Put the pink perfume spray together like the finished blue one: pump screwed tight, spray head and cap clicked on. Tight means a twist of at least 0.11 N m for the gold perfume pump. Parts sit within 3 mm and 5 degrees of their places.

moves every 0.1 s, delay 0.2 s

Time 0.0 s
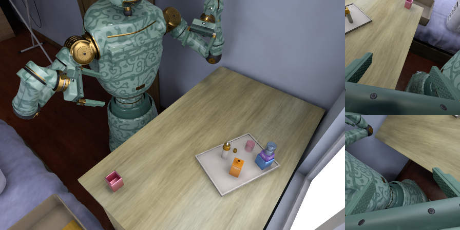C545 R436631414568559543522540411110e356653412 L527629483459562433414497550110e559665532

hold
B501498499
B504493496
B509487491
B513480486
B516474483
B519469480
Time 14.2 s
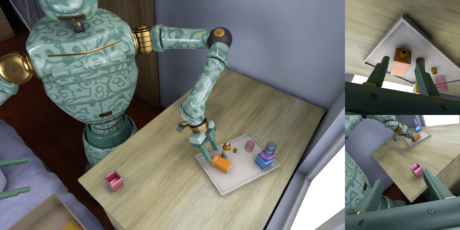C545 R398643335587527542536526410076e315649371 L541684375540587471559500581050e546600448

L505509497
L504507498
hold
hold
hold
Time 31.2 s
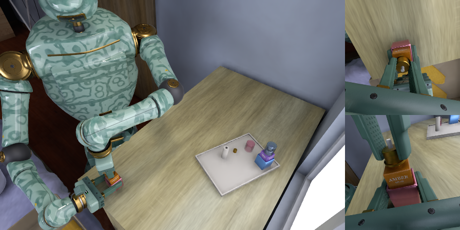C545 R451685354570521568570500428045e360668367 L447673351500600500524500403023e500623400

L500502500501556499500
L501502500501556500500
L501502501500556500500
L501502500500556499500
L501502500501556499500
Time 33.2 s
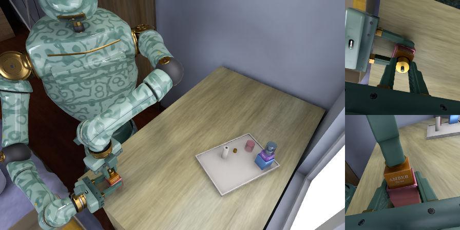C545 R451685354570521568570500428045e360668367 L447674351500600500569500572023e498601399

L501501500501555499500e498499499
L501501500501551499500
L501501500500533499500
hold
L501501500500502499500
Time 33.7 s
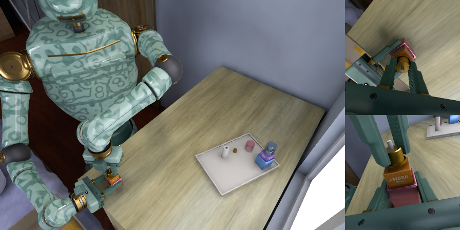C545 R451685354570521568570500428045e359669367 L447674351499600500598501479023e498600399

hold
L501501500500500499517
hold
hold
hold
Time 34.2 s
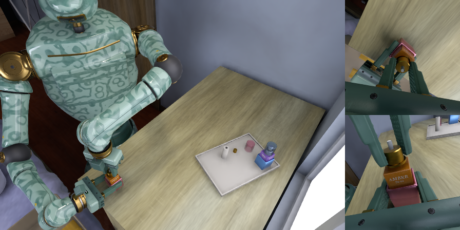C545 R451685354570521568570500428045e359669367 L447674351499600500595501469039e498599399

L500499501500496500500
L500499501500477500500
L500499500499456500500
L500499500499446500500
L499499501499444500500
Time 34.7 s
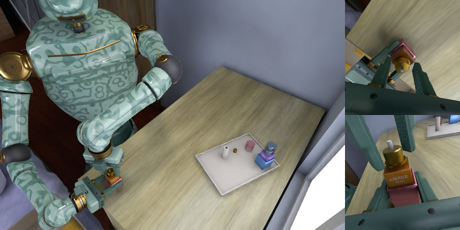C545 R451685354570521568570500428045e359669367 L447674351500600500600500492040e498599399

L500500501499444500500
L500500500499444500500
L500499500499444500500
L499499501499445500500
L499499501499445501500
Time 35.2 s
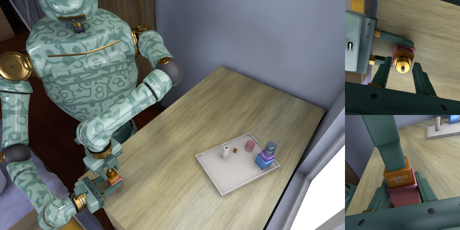C545 R451685354570521568570500428045e359669367 L447674351500600500557500582040e498601399

L500499500499444501500e503510500
L500499500499444500500
L499500501499444500500
L499500501499444500500
L499499500499444500500
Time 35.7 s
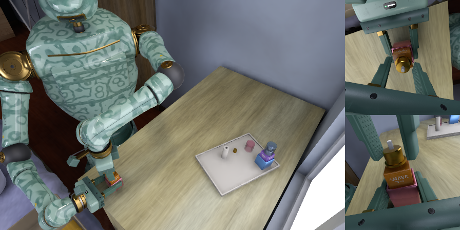C545 R451685354570521568570500428045e359668367 L447674351500600500458500591040e499605399

L500499500499445500500
L500499501499445501500
L500500501499444501500
L500500500500444500500e500513500
L500500500500445500500
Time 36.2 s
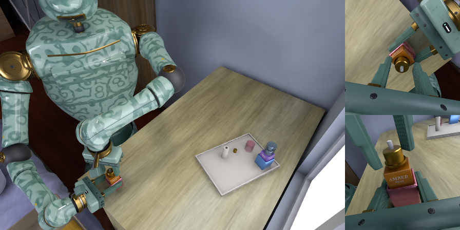C545 R451685354570521568570500428045e360668367 L447673351500600500400500509040e500609399

L500500500499444500500
L500500500499444500500
L500500500499444500500
L500500500500444500500
L500499501500445500500
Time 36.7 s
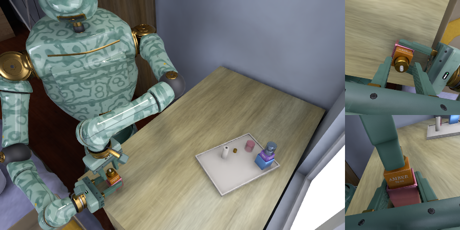C545 R451685354570521568570500428045e360668367 L447674351500600500442500418040e501615399

L500499501499445500500
L500500500499444500500
L500500500499444500500e497516501
L500500500499445500500
L500500500499444501500
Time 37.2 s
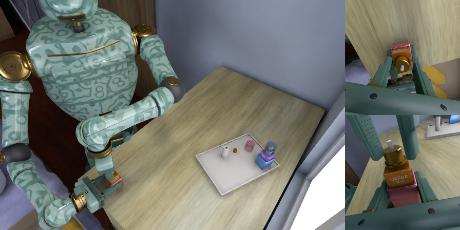C545 R451685354570521568570500428045e360668367 L447674351500600500542500409040e500621400

L500499500500448501500
L499500501500468500500
L499500501500489500500
hold
L500499500500500500474
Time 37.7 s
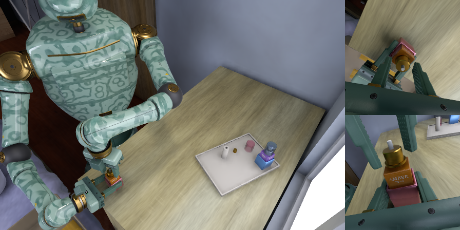C545 R451685354570521568570500428045e360668367 L447674351500600500595500468040e499628401

hold
hold
hold
L500500500500504500500
L500500500500523500500
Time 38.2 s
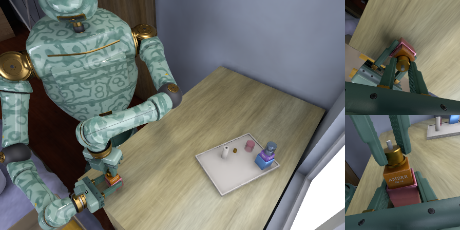C545 R451685354570521568570500428045e360668367 L447674351500600500595500468023e499628401

L500500501500544499500
L500500501500554499500
L501500500500556499500
L501500500501556499500
L501500500500556499500
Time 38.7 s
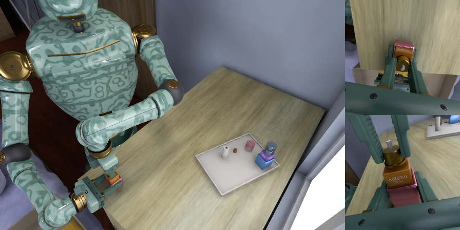C545 R451685354570521568570500428045e360668367 L447674351499600500547500412023e500622400

L500500500500556499500
L501500500500555499500e500491499
L501500500501555500500
L501501500501556500500
L500501500500556499500
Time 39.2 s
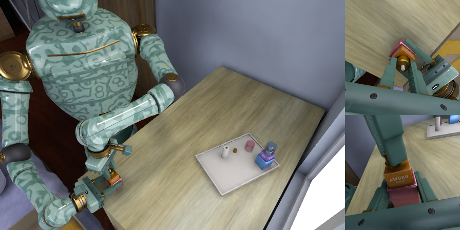C545 R451685354570521568570500428045e360668367 L447674351500600500457500410023e500617400

L500501499500556499500
L500501499500556500500
L500501499500556500500
L500501499500556500500
L500501499500556500500
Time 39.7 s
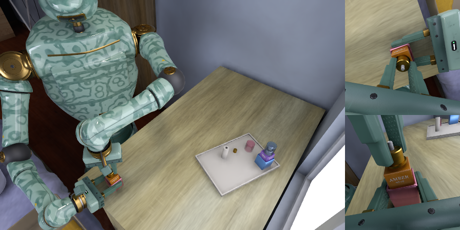C545 R451685354570520568570500428045e360668367 L447674351500600500400500503023e500610399

L499501499500556500500
L499501500500556500500e498495499
L499501500500556499500
L499501500500556500500
L499501500500556500500
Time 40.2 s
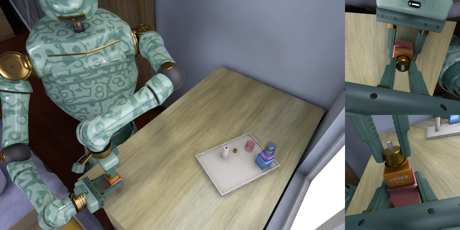C545 R451685354570520568570500428045e360668367 L447674351500600501444499583023e500606399

L499501500500556500500
L499501500500556500500
L499501500501556500500
L499501500501556499500
L499501500501556500500
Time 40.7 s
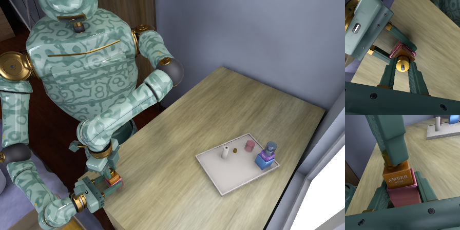C545 R451685354570521568570500428045e359668367 L447674351500600500543500590023e499602399

L499502501501556500500
L499501501500556500500
L499501501500556500500
L500502501501552499500e499500500
L500501501501533499500
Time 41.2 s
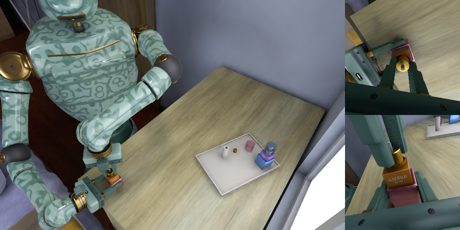C545 R451685354570521568570500428045e359668367 L447674351499600500600501508023e498599399

hold
hold
L500501501500500500500
hold
L500501501500500500517
hold
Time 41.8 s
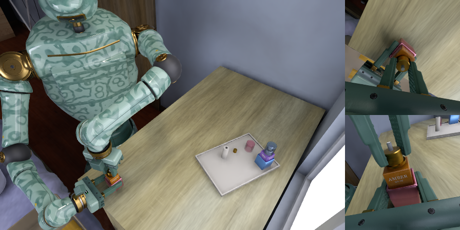C545 R451685354570520568570500428045e360668367 L447674351500600500595500468023e497599399

hold
hold
L499500500500496500500
L499500500499476500500
L500499500499455500500
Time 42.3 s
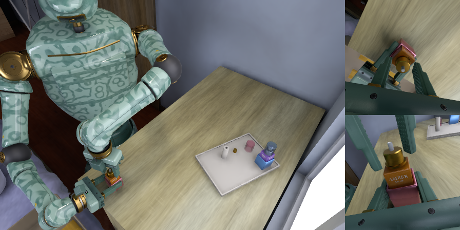C545 R451685354570520568570500428045e360668367 L447674351500600500595500470040e497599399

L500499500499446500500
L500499501499445500500
L500500501499444500500
L500500500499444500500
L500499500499444501500
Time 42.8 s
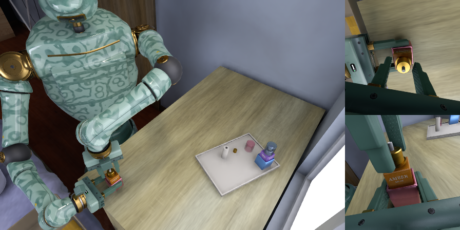C545 R451685354570520568570500428045e360668367 L447674351500600500580500560040e498601399

L500499500499444501500
L500500501500444500500
L500500500500445500500e502509500
L499499500499445500500
L500500500499444500500
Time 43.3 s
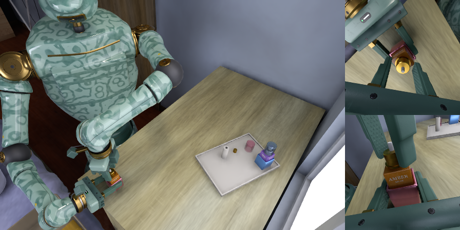C545 R451685354570520568570500428045e359668367 L447674351500600500498500600040e499603399

L500499500499444500500
L500499501499444500500
L500500501499444500500
L500500500499444500500
L500500500499445500500e501512500
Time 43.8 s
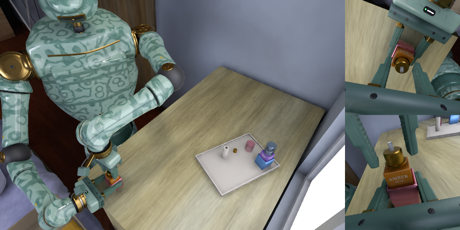C545 R451685354570520568570500428045e360668367 L447674351500600500413500549040e500607399

L500500500499445500500
L500500501499444500500
L500499500499444500500
L500500500500444500500
L500500500500444500500
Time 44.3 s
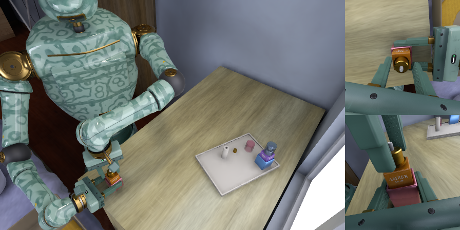C545 R451685354570520568570500428045e360668367 L447674351500600500420500440040e501614399

L499500501499444500500
L500499501499445500500
L500500500499445500500e500515502
L500500500499444500500
L500500500499444501500
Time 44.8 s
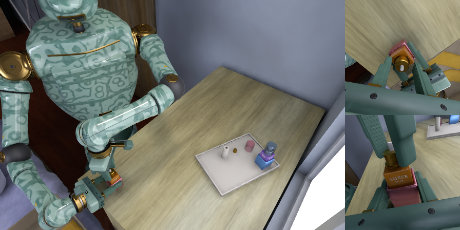C545 R451685354570520568570500428045e360668367 L447674351500600500501500400040e500618400

L500499500499445501500
L500499500500445500500
L500500500500448500500
L500500501499467500500
hold
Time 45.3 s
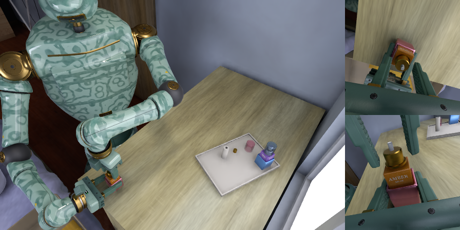C545 R451685354570520568570500428045e360668367 L447674351500600500587500450040e499625400

L500500500500499500500
L499500500500500500474
hold
hold
hold
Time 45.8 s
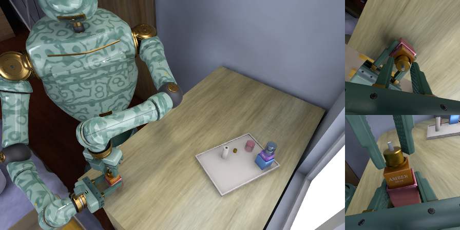C545 R451685354570520568570500428045e360668367 L447674351500600500595500469024e499627401

L500500500500504500500
L500500500501524500500
L500500501501544500500
L500500501500554499500
L501500501501556499500
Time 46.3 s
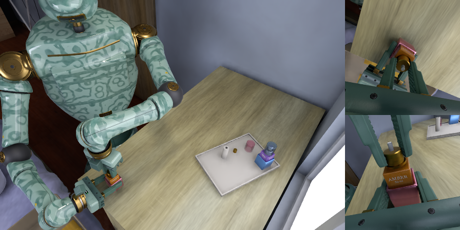C545 R451685354570520568570500428045e360668367 L447674351500600500584501447023e499626400

L501500500501555499500
L501500500500555499500e501490499
L501500500500556499500
L501500500501556499500
L501500499501555500500
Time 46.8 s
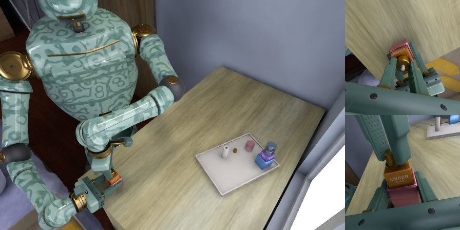C545 R451685354570520568570500428045e360668367 L447674351500600500497500400023e500620400

L501500499500555500500
L501501500500556500500
L500501500500556499500
L500501499500556499500
L500501499500556500500
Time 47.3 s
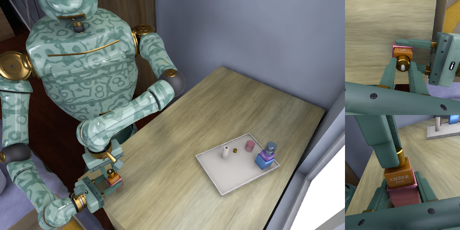C545 R451685354570520568570500428045e360668367 L447674351500600500408500462023e500612399

L500501499500556500500e500495500
L500501499500556500500
L499501499500556500500
L499501499500556500500
L499501500500556499500
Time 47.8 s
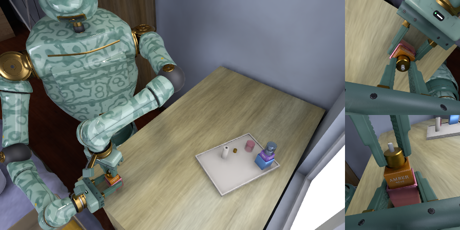C545 R451685354570520568570500428045e360668367 L447674351500600501415499553023e500608399

L499501500500556500500
L499501499500556500500
L499501499500556500500
L499501500500556500500
L499501500500556500500
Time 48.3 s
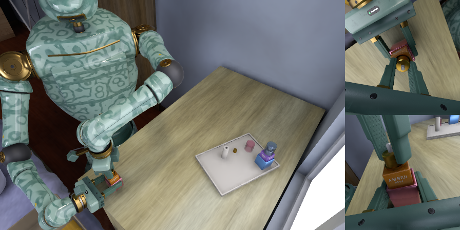C545 R451685354570520568570500428045e359668367 L447674351500600501503499600023e499604399

L499501500500556500500
L499501500500556499500
L499501500501556499500
L499501500501556500500
L500501501501556500500e500500500
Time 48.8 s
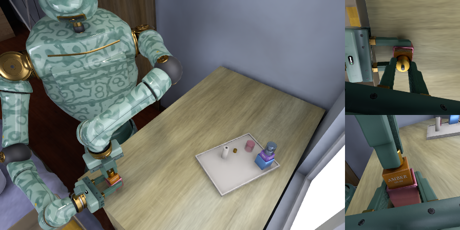C545 R451685354570520568570500428045e359668367 L447674351500600500588500547023e498600399

L500501501500552500517
L500501501500532500500
L499501501500512500500
hold
L500499500500496500500
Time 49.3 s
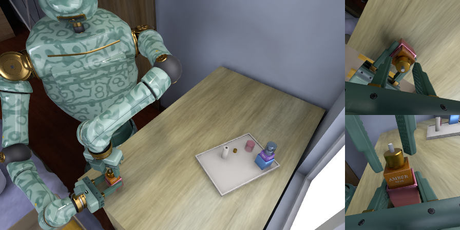C545 R451685354570520568570500428045e359669367 L447675351500600500595500469040e497599399

L500499500500476500500
L500499500499455500500
L500499500499446500500
L500499500499449500500
L500500501500468500500
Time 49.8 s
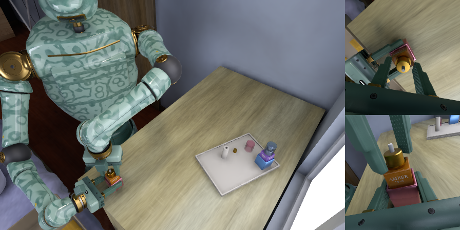C545 R451685354570520568570500428045e359668367 L447675351500600500599500512040e497600399

L500500501500488500500
hold
L500499500500500500474
hold
hold
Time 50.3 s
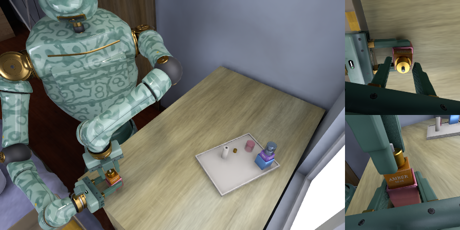C545 R451685354570520568570500428045e359668367 L447675351500600500587500550035e498601399

hold
L500500500500504500500
L500500500500523500500
L499500501500544500500
L500500500501555500500
L499500500501553500500
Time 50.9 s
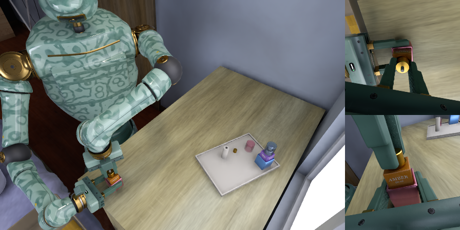C545 R451685354570520568570500428045e359669367 L447675351500600500593500537023e498600399

L499500500500534500500
hold
hold
hold
L499500501500501500517
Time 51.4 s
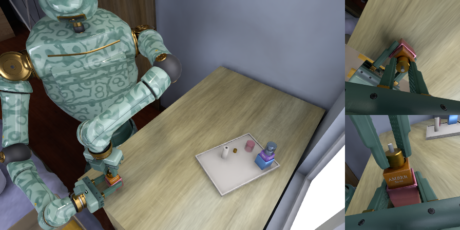C545 R451685354571520568569500428045e359669367 L447675351500600500595500470023e497599399

hold
hold
hold
L500496500500497500489
L500489500501491499500
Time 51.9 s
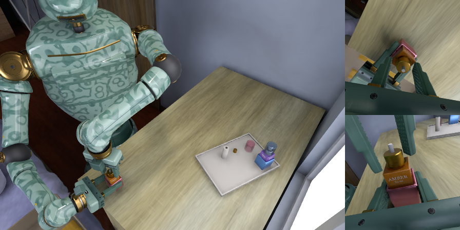C545 R451685354570520568570500428045e359668367 L447675351500600500595500469040e497599399

L501478501502482499500
L500466501503475500500
L502459502503470500500
L506457504503468501500
L517465508503467502500
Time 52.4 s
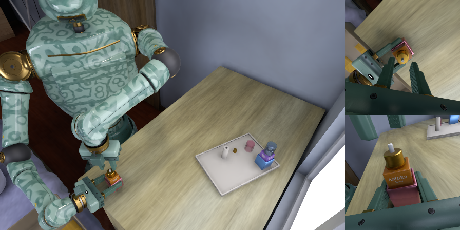C545 R451685354570520568570500428045e359668367 L447663351500600503600500499029e496594400

L531479512503467502500
L541491515503467502500
L546497517502467503500e546504525
L548499518502467503500e546508528
L550500517503466503500e544508533
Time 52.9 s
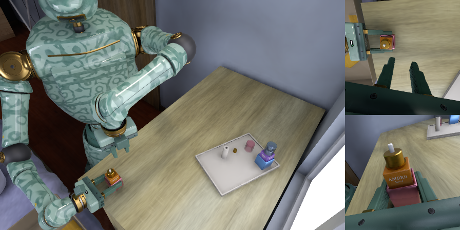C545 R451685354570520568570500428045e359668367 L461651356493600507582502557029e508586407

L549500517503467504500e539507534
L549500517502467504500
L549500517501467503500
L549500516501467503500
L549499516501467503500
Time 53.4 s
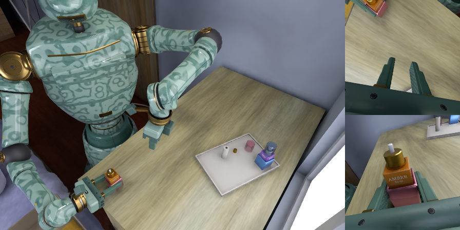C545 R451685354570520568570500428045e359668367 L489651366482598503532503595029e531590425

L550499516500467503500
L550499515500467503500
L550500515499467503500
L550500515499467503500
L550499515498467503500
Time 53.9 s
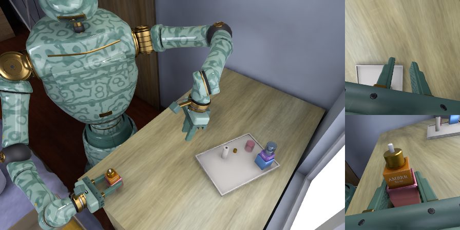C545 R451685354570520568570500428045e359668367 L516650374478597490469503595029e545595448

L550500514498467503500
L549502514497468503500
L546505513497468502500
L542509511497467502500e501505525
L537515509497467501500e500506522
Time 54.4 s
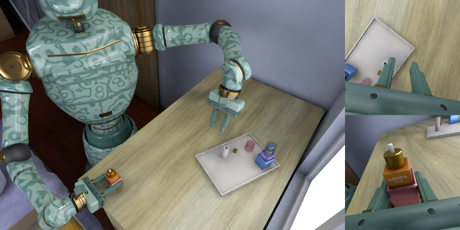C545 R451685354570520568570500428045e359668367 L544651382483595473420502559029e550601467

L532521508497467501500
L527528507497467501500
L522532506496466500500
L516536504496467500500
L511539502496469500500
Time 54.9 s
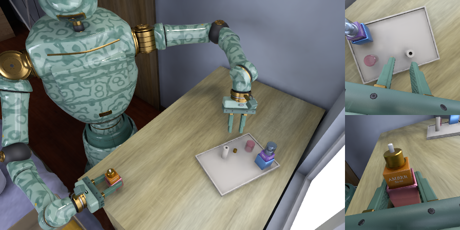C545 R451685354570520568570500428045e360668367 L563664387503593462400501494029e550607479

L507535502497475500500
L503526501498482499500
L501516500498489499500
hold
L499501500500499500500
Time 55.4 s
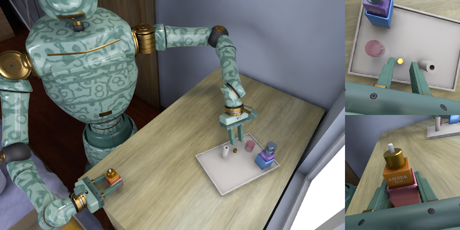C545 R451685354570520568570500428045e360668367 L566680388519591463410500456029e550611479

hold
L500499500
L501504500
L502514499
L503521498
